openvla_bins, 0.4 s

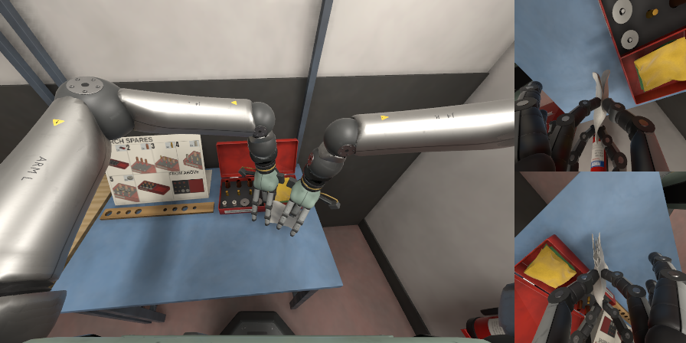R 123 127 577, -16 64 75, -43 64 -64, 0, tips 0 -10 146, 23 77 145, 0 8 148, -23 78 145. L 48 98 600, 15 75 65, 43 -64 64, 0, tips 0 12 146, 23 -88 140, 0 -6 148, -23 -88 140. Base. Head 0 45. Camera 669, 0 -70 -71

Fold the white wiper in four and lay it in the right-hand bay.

135 122 133 128 108 106 0 128 128 128 128 128 128 128 128 128 128 128 128 132 129 126 128 107 107 0 128 128 128 128 128 128 128 128 128 128 128 128 128 128 128 128 128
